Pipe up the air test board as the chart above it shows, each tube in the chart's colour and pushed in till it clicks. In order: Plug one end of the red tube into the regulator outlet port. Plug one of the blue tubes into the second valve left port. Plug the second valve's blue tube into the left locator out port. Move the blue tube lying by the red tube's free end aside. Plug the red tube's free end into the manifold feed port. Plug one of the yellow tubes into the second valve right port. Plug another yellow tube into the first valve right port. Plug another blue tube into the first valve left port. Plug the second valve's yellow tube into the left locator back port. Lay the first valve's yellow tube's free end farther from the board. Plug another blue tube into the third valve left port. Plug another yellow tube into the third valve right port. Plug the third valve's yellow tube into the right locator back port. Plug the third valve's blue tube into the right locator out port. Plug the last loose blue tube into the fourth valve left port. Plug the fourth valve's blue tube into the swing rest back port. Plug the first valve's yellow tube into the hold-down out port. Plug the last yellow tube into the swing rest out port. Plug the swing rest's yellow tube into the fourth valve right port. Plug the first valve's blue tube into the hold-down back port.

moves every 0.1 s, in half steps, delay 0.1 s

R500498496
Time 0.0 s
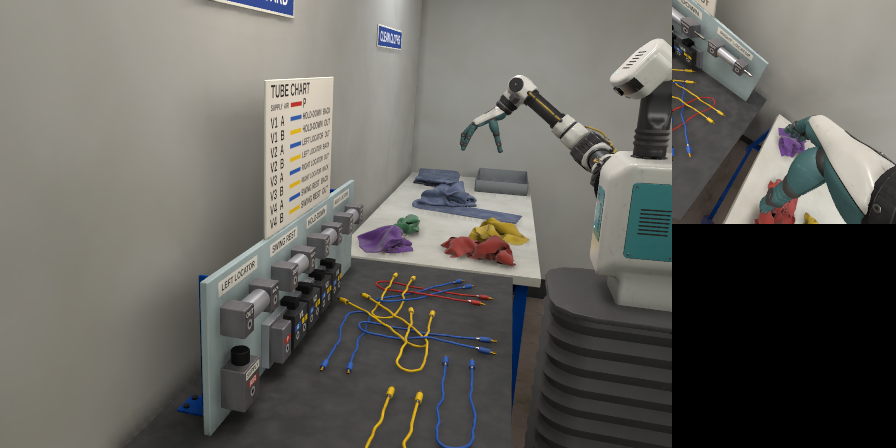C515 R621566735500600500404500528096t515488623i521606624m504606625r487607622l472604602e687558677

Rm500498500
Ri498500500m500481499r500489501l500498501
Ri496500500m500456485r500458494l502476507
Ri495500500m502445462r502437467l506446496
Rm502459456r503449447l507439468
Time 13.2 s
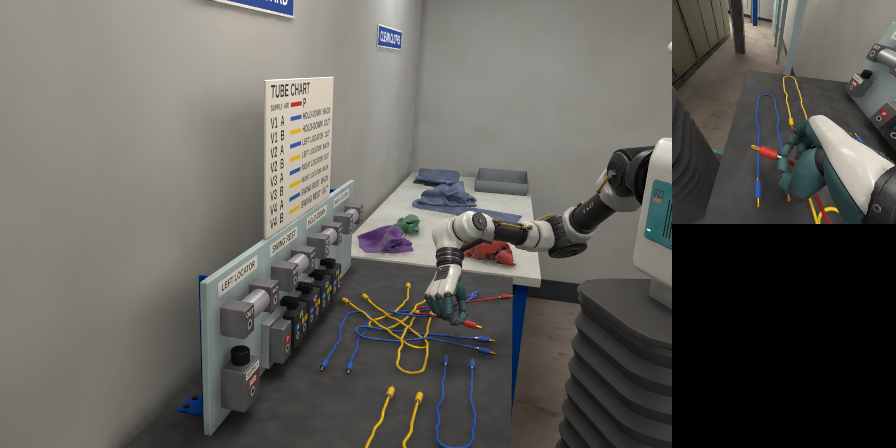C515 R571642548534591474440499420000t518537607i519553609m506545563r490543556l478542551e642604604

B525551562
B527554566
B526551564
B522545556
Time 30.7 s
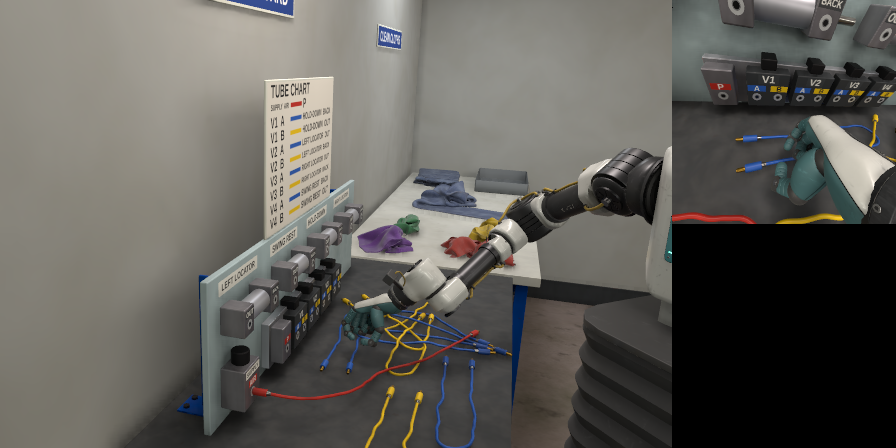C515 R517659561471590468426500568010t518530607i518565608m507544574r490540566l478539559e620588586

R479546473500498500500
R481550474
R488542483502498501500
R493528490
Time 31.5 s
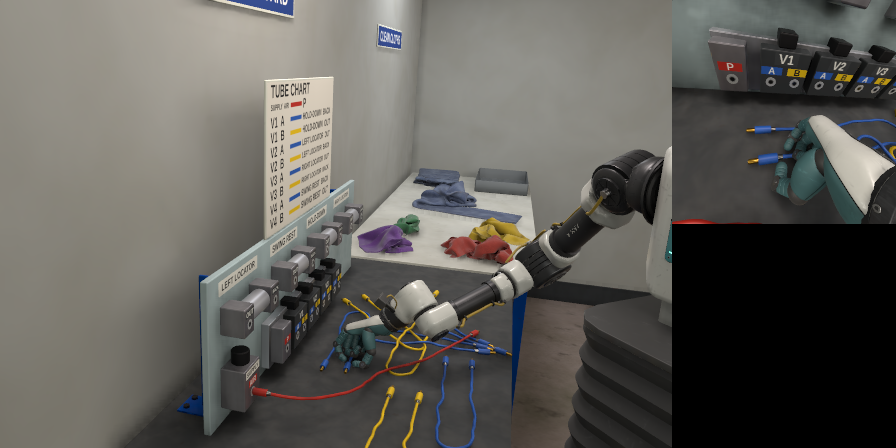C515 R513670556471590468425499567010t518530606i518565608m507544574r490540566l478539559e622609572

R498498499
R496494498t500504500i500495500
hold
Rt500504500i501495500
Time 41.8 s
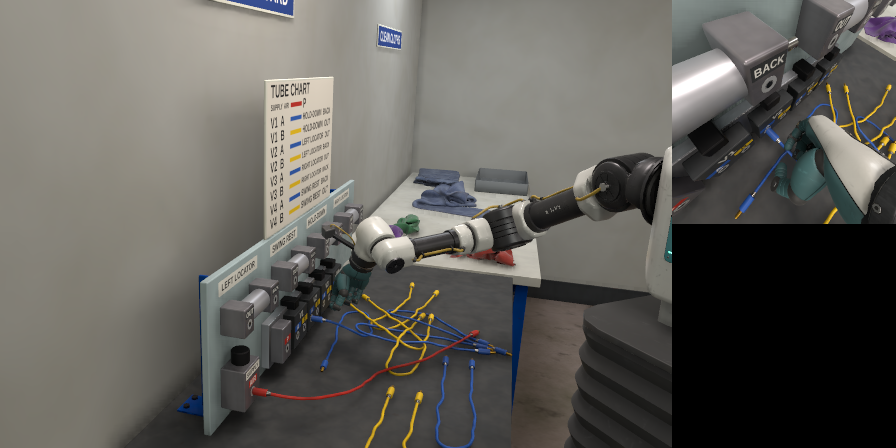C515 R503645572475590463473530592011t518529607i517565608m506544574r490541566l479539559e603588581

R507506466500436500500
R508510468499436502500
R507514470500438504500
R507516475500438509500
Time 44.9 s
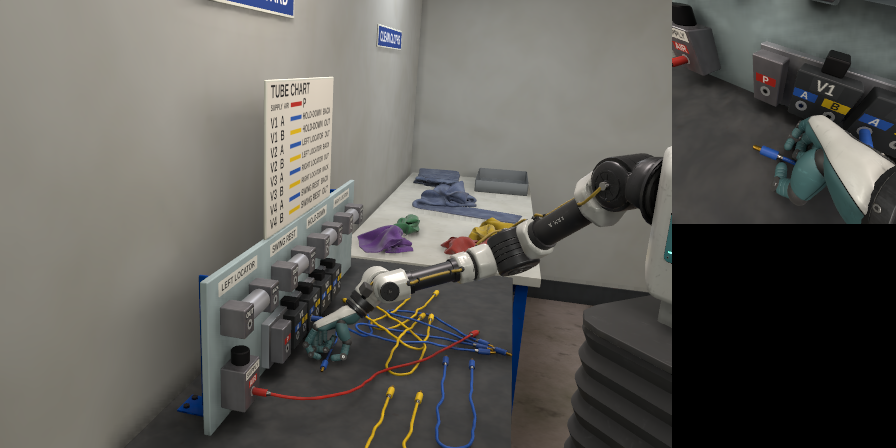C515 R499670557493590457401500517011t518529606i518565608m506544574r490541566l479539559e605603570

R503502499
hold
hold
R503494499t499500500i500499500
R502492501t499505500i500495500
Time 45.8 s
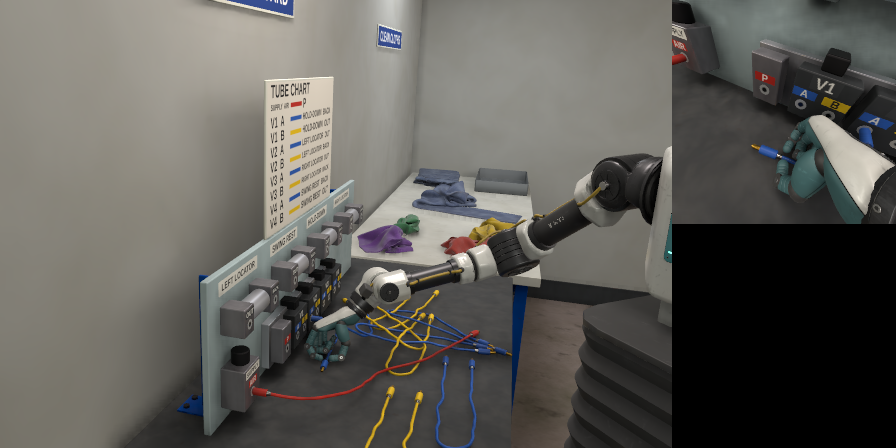C515 R499670557493590457401500517002t517534606i518558608m506544574r490541566l479539559e605603571

Rt500502500i500495500
Rt500503500i500495500
Rt500503500i500495500
Rt500503500
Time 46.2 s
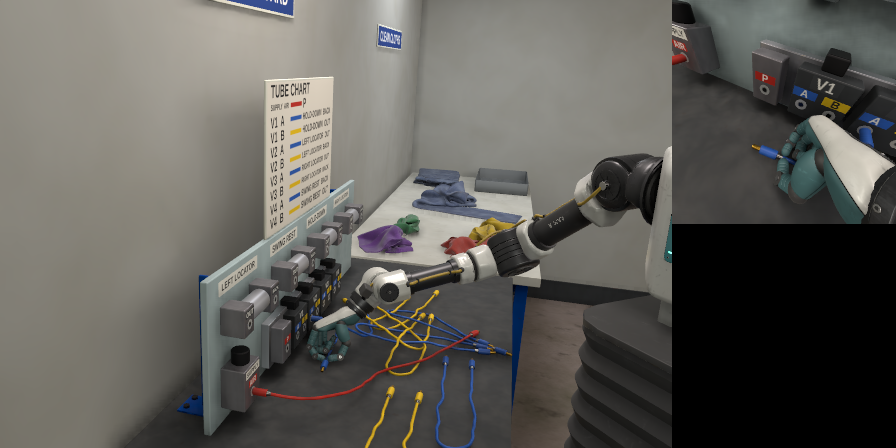C515 R499670557493590457401500517000t517536607i519554609m506544574r490541566l479539559e605603571

Rt500504499i500500499
Rt501503498i501495497
Rt501504497m500500499r500500499l500500499
Ri501493497m500500497r500500497l500500498
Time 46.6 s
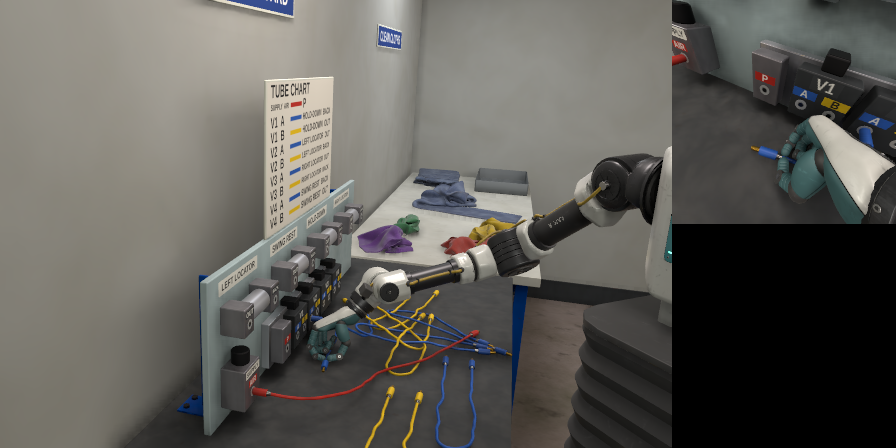C515 R499670557493590457401500517000t517536607i519553608m506544573r490541565l478539559e605603571

R501490498
R501478498m500500497r500500497l501500498
R503462499t501506497i502494496m500500497l501500498
R503452499t501507497i502493496r500501498
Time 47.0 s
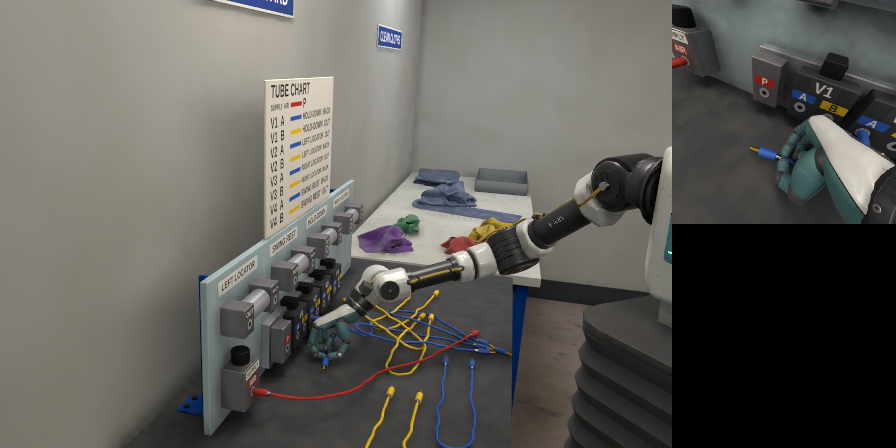C515 R499665557493590457401500517000t518536607i520552609m506544569r490540562l479540556e605601573

R502458496t501508496i501492495m500500498r500501498l500501498
R502474496m500500498
R502488496t501509495i501491494r500501498l500501498
Rt502510495i502491494m500500498
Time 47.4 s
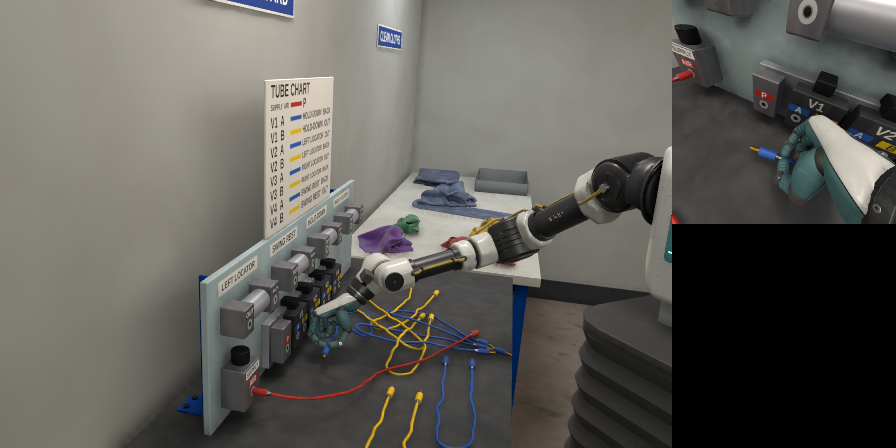C515 R499661557493590457401500517000t517536607i519552608m506544567r490542560l479541554e606597576

Ri502490494r500501498
Rt502511494i502490493m500500498l500500499
Rt502512494i502489493m500501498r499500498
Rt502513493i502488492l500501499
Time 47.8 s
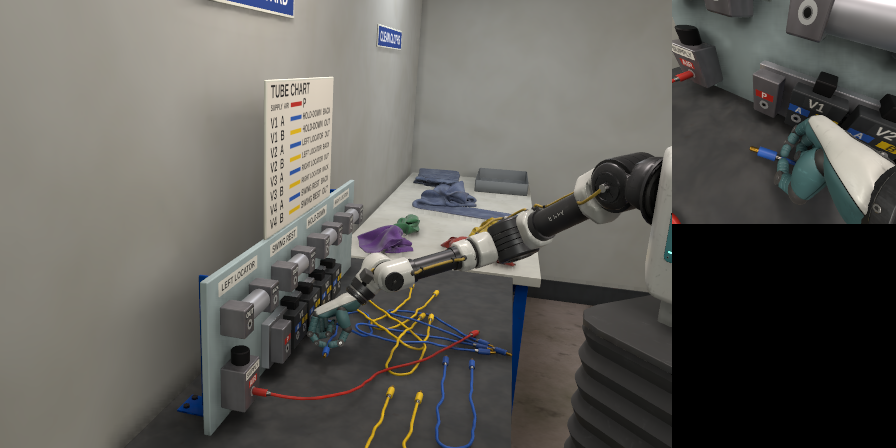C515 R499661557493590457401500517000t517536607i520552609m506545565r490542558l478541553e606597576

hold
R500498489500502500500
R499502469498510495500t502514492i503487491m500500499r500501499l500500499
R497506439498520490500
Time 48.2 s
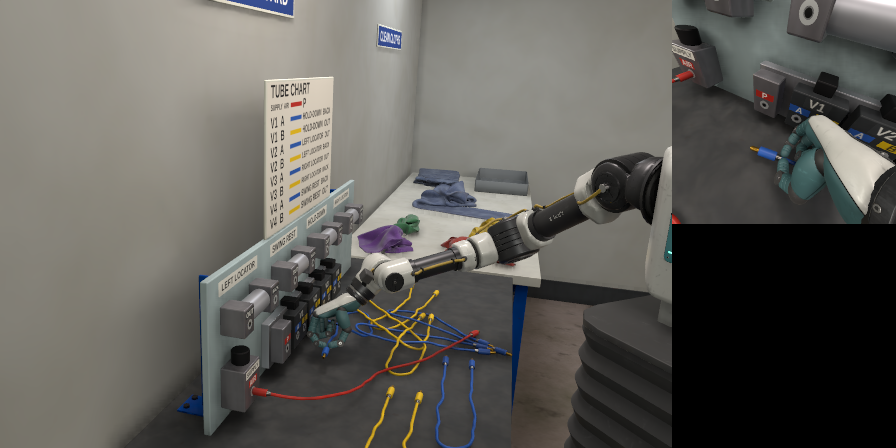C515 R499662554493590456402503521000t517536607i519552609m506545564r490543557l478542552e606599575

R495508414497530488500
R493502400497540488500m500500499
R487492404496548489500t503517490i504484489r500500499
R482480413496550489500t503518489i504484488
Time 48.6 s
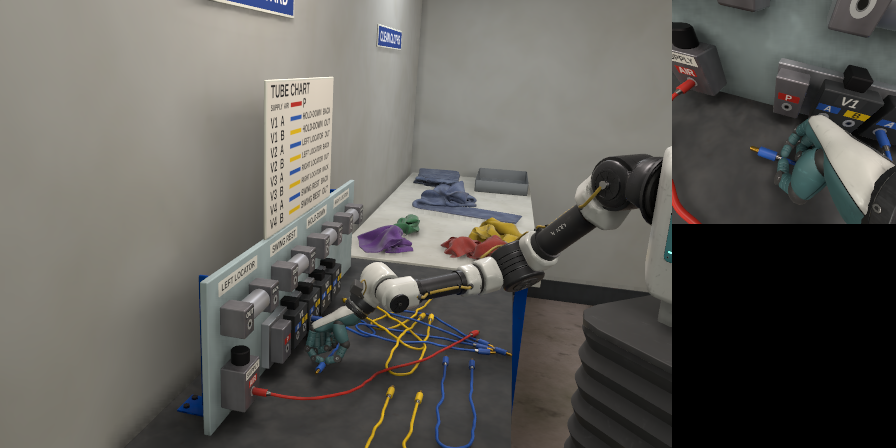C515 R497662536488589457413511547000t517536607i519552609m507545563r490543556l478542551e606613560

R480470423495550491500
R481460430496552494500t503519488i504483487m500500501r500500501
R483452435496552494500i504482486m500500502l501500501
R484444438496552494500t503520487
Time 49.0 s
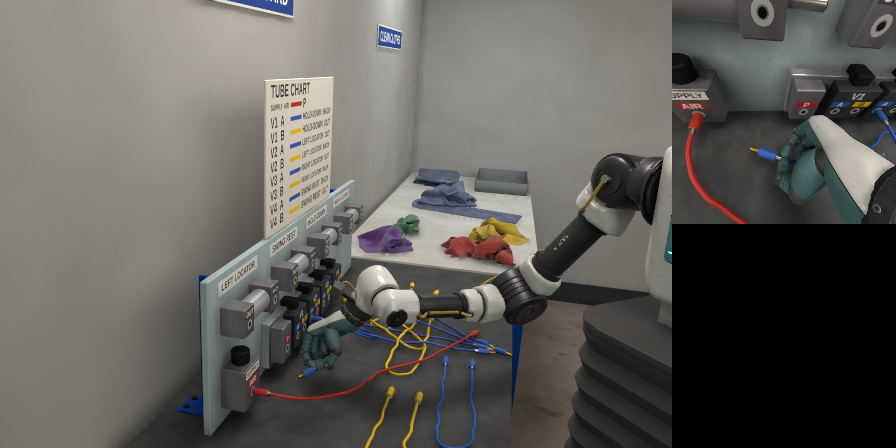C515 R493656524478589459432516571000t517536607i519552609m507545564r490543557l478542552e600621540

R485440441494550495500i504481485r500500501
R488436440494552495500t503521486
R491436443494550495500t504522486i505480484
R492434441493550497500
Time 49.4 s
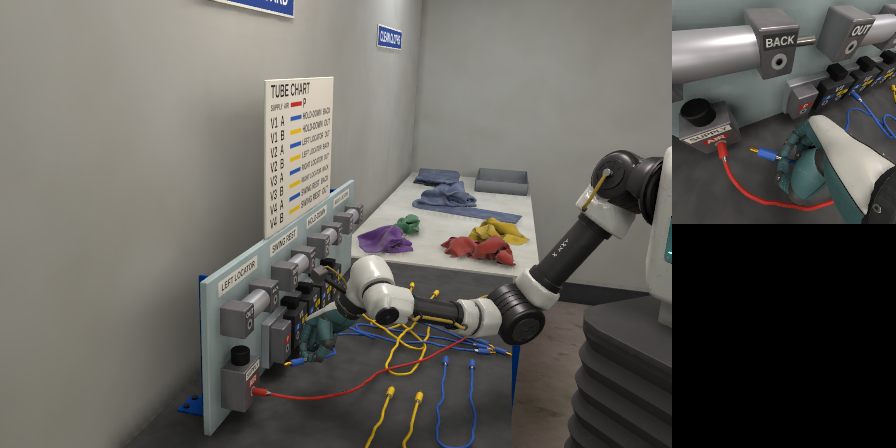C515 R490644512468588464461522589000t517536607i519552609m507545565r490543558l478542552e592621520

R494434440491550496500t504523484i505479482
R499434440491552496500
R500432441490552498500
R502434442492550499500t504524483i505478481m500500499r500500499l500500499
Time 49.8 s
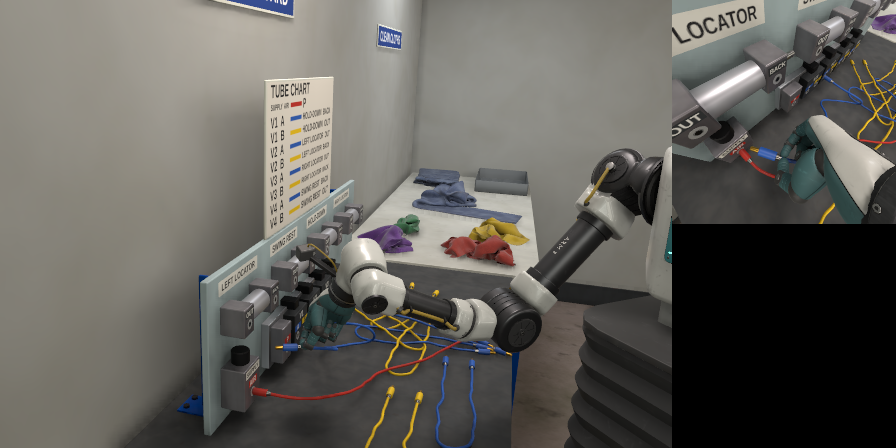C515 R488629500457586473499530596000t517536607i519552609m507545565r490543558l478542552e583614502

R500434443492550499500t505525482i506477480
R491442452492546499500t504523484i505479482
R476458470494536499500t503519488i504482486m500500498r500501498l500501499
R468478488496522500500t502514491i503486490m500501498
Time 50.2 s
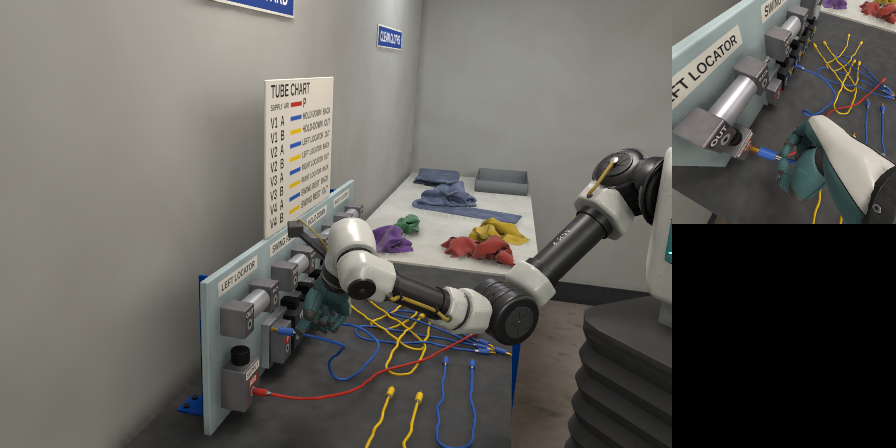C515 R485620492451585482527534590000t517536607i519552609m507545563r490543556l478542551e575602490

R475492497497510501500
R486498502
hold
hold
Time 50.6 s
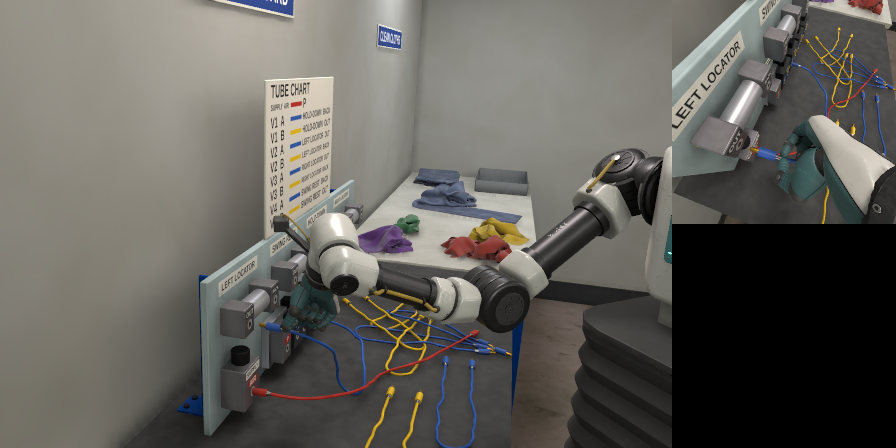C515 R481620492450585483529535589000t517536607i519552609m507546562r490543555l478542551e572599490

hold
hold
R501496498
hold
hold
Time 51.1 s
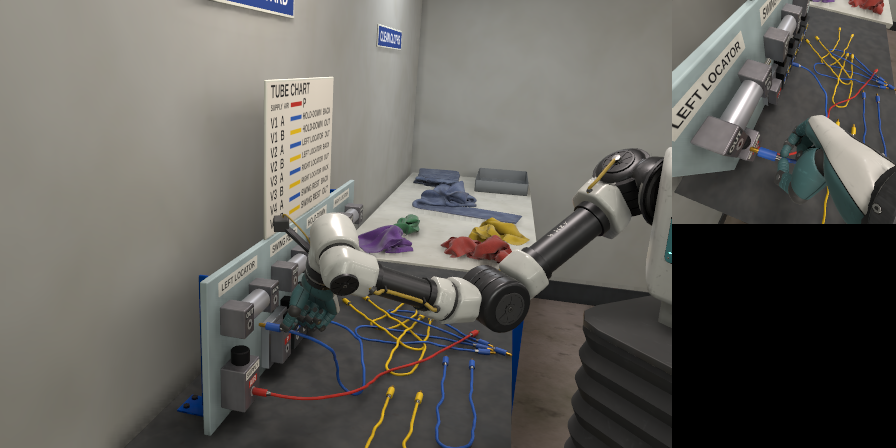C515 R481620492450585483529535589000t517536607i519552609m507546562r490543555l478542551e572598490

hold
hold
R504496500
R504496502
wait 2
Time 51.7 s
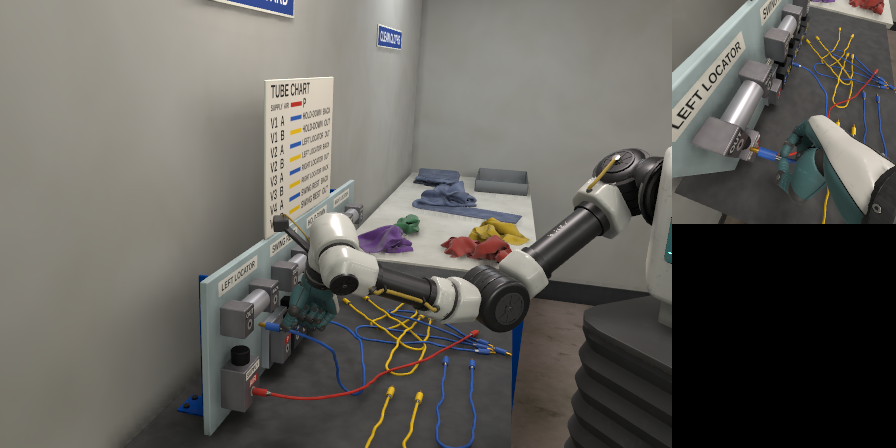C515 R481620492450585483529535589000t517536607i519552609m507546562r490543555l478542551e572599490

hold
R495498502
R486500507
R484500506
R489498504
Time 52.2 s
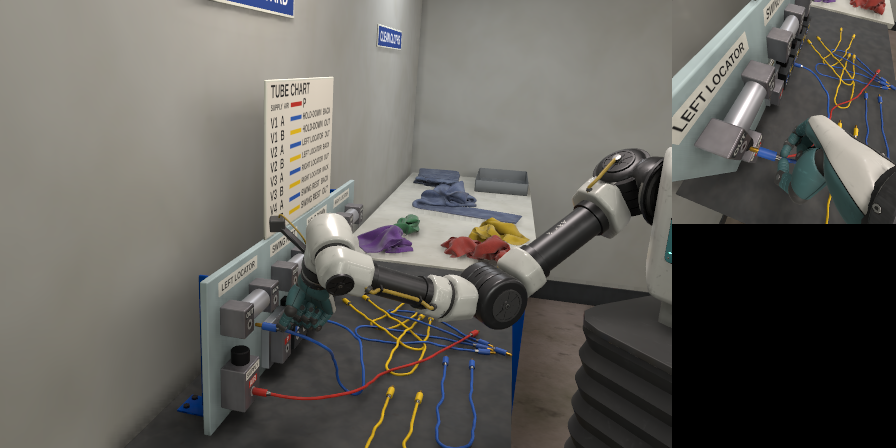C515 R479621493450585483529535589000t517536607i519552609m507546562r490543555l478542551e570597491

R493498501
R493496501
R495494502
R495494502
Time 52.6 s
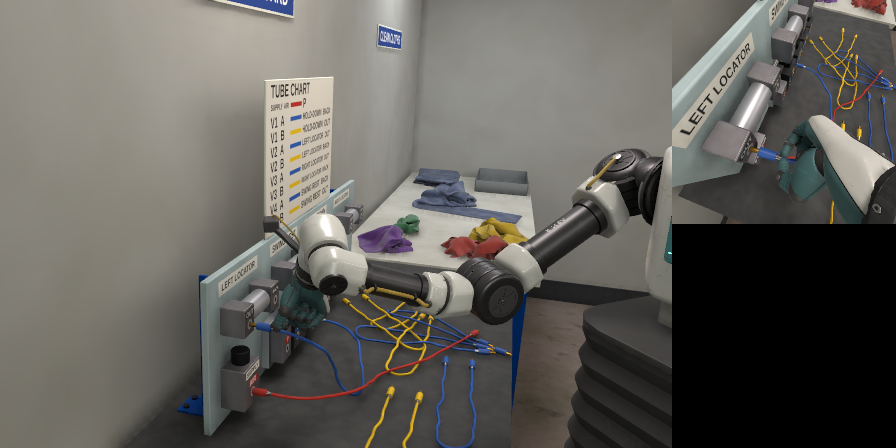C515 R477621494450585483529535589000t517536607i519552609m507546562r490543555l478542551e569595491

R497496501
R496496500
Rt503517490i504484488m500499501l501499500
Rt503519488i504482486
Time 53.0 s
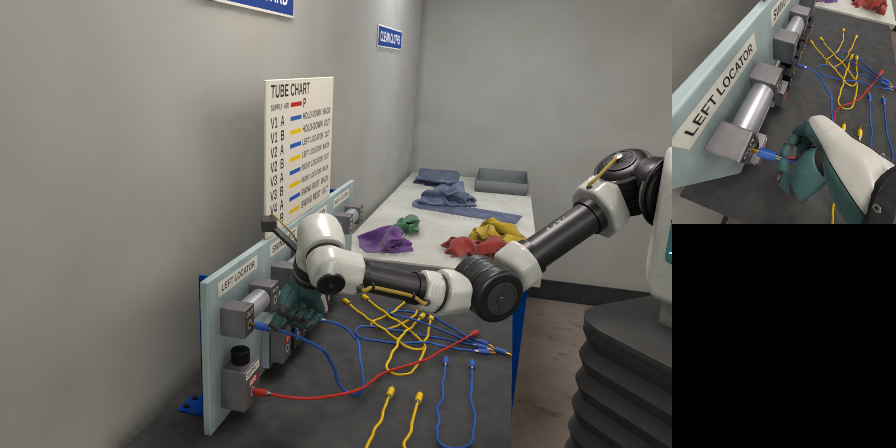C515 R476621494451585483529535589000t516536607i519552609m507546562r490543555l478542551e569594491

Rt504522486i505480484
Rt504524483i505478481
Rt505526481i506476479
Rt505526480i506476478
hold
R497494503
R490490502
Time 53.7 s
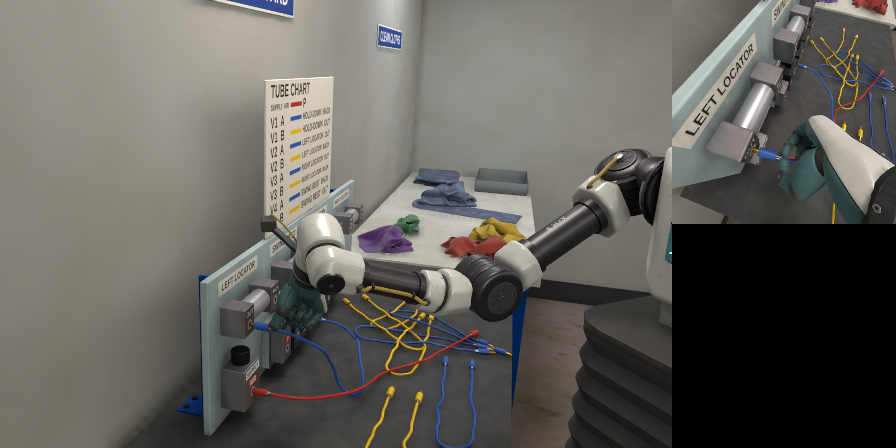C515 R476621494451585483529535589000t516537607i519552609m507545563r490543555l478542551e569594491

R482488505
R476488504
R473490505
R472492505501502503500
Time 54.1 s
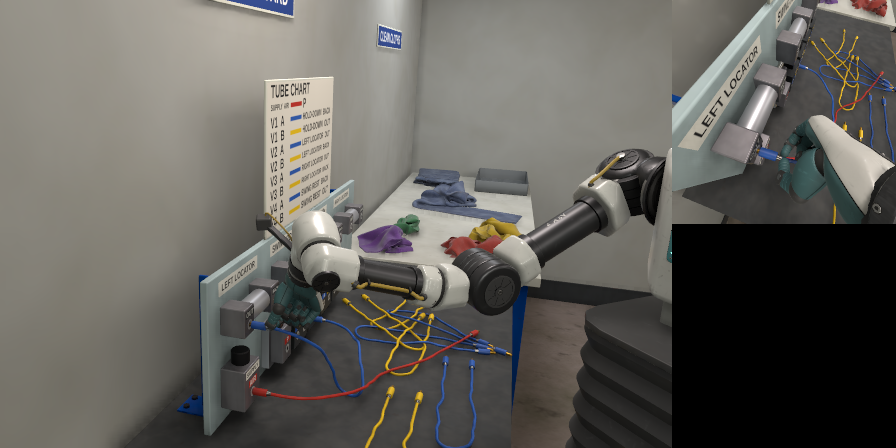C515 R473620494451586483529534589000t515537607i519553610m507545563r490543555l478542551e566590491

R478498505
R480500506
R480502506
R481502509
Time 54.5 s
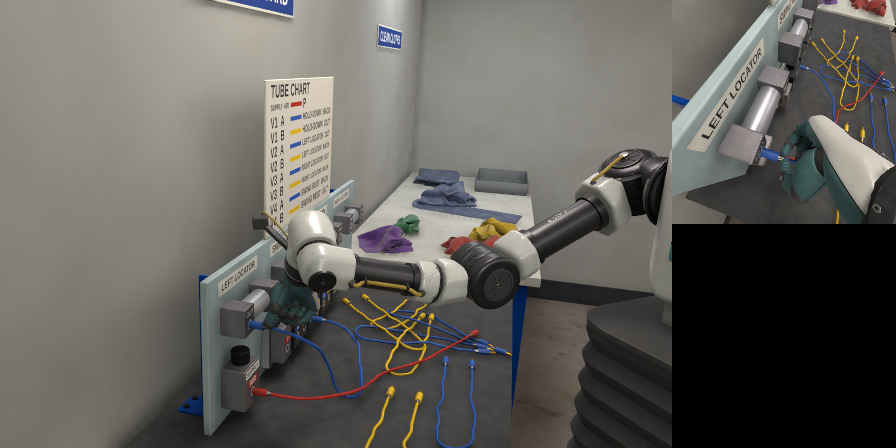C515 R473620494450585484529534589000t513537607i519553610m507545563r490543555l478542551e565588490

R485502509
R496500505
R504498502
R513498499
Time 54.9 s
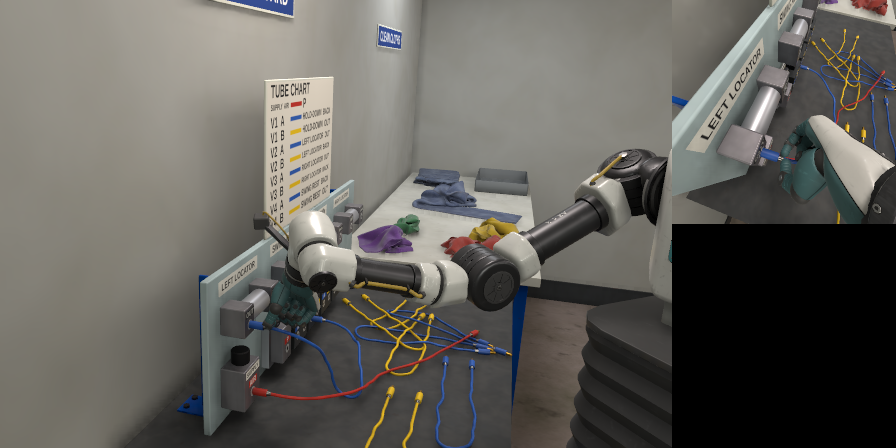C515 R473620495450585483529535589000t513537607i519553610m507545563r490543555l478542551e566590491

R516496498i506475477
hold
hold
hold
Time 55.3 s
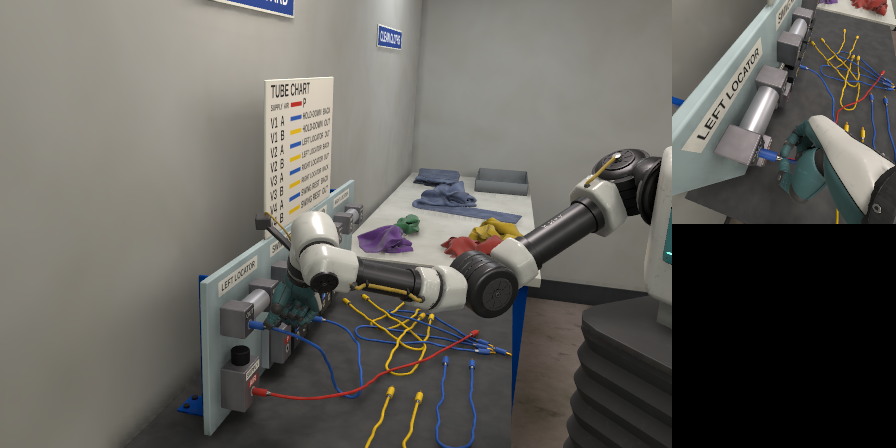C515 R474620495450585483529534589000t516537608i519552610m507545563r490543555l478542551e567592491

Rt506527479i506475477
Rt506527480i506476478
Rt504519487i504485486m500500502r500499502l500499501
R504498500t501498497i500506496m500501505r500499503l501499503
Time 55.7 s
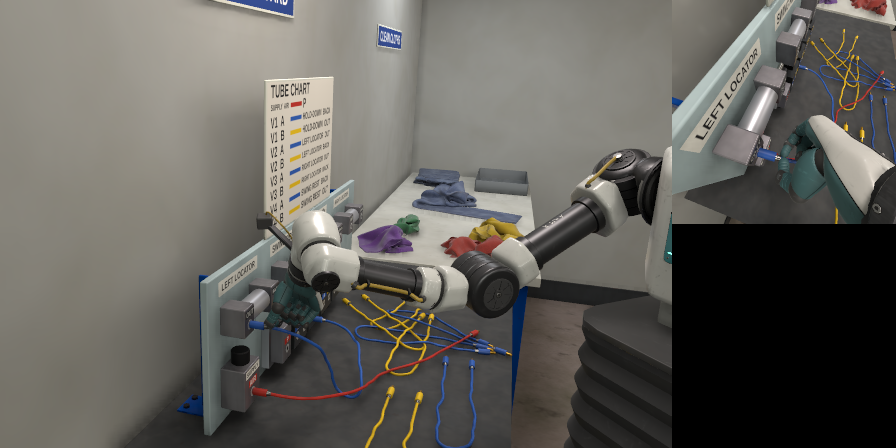C515 R474620495450585483529534589000t516537607i519552609m507545564r490543556l478541551e567592491

R503498499t500484499i498521498m500499509r500498509l501498507
R502496501t499482499i497524499m500499506r500498505l500499505
Rt499483501m500500505r500499503l500499503
R502494501t500493500i499506500m500500504r500500502l500500502
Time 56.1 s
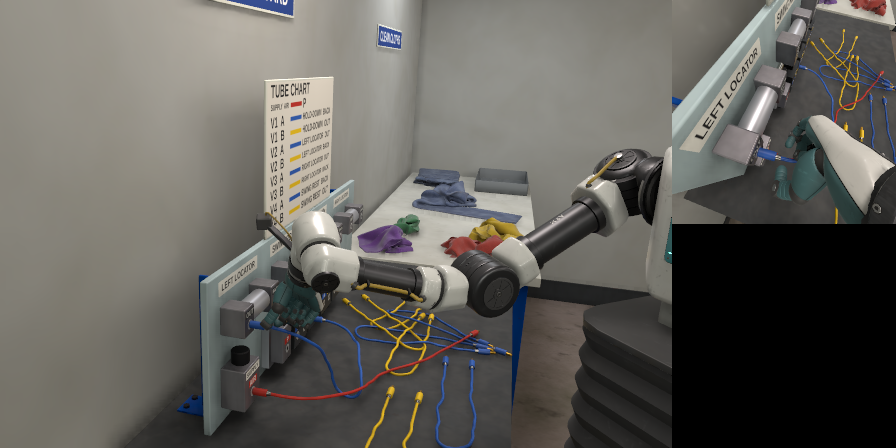C515 R474620495450585484529534589026t516519606i516576607m507544572r490541563l478539557e567592491

Rr500500502
R503492497r500500502
R509484495r500500502l500500501
R516472494
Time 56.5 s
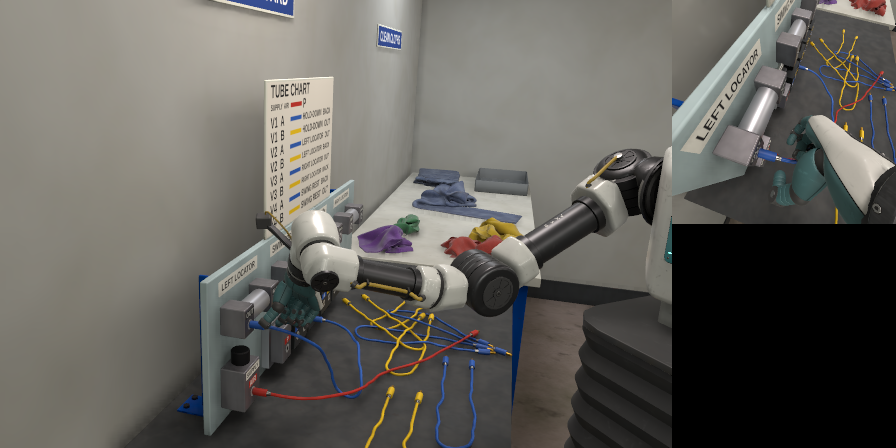C515 R475618494450585484529534589027t516518606i516576607m507544574r490541565l478539559e567592491

R529456500503498499500
R541448507508494497500l501500501
R555478534518484495500
R565520556527476493500
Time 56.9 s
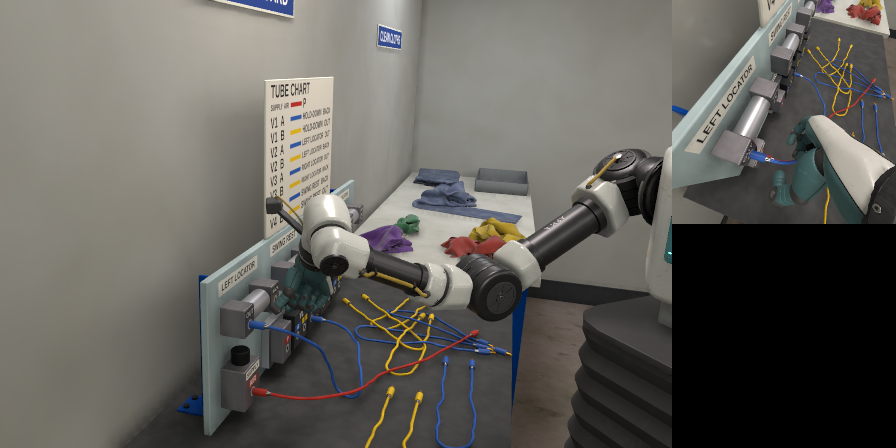C515 R481611497452587486525529592027t516518606i516576607m507544574r490541566l479539560e570596491

R558548555526478492500
R542546539520484494500
R523530517511490496500
R515518507
